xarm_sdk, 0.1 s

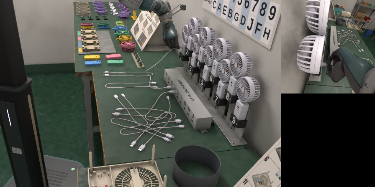R 443 -616 937, 12 -40 -91, -98 -17 -5, 0, tips 12 40 106, 19 52 108, 7 45 63, -10 43 56, -22 42 51. Base. Camera -963 -706 1470, 85 17 -51, 22 -97 4
arm.set_servo_cartesian([443.0, -616.1, 936.8, -176.6, -24.1, -81.8])
arm.set_gripper_position(0)
arm.move_thumb(11.7, 40.3, 106.3)
arm.move_index(19.0, 51.6, 108.4)
arm.move_middle(6.7, 45.1, 62.6)
arm.move_ring(-9.9, 42.7, 55.7)
arm.move_little(-22.2, 42.0, 51.2)
base.move(0.0, 0.0, 0.0)

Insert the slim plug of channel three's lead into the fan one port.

arm.set_servo_cartesian([445.0, -623.1, 938.4, -176.4, -24.4, -81.9])
arm.set_gripper_position(1)
arm.move_thumb(21.4, 62.6, 88.9)
arm.move_index(25.1, 29.1, 88.5)
arm.move_middle(6.7, 45.1, 62.7)
arm.move_ring(-10.0, 42.8, 55.3)
arm.move_little(-22.1, 42.0, 50.6)
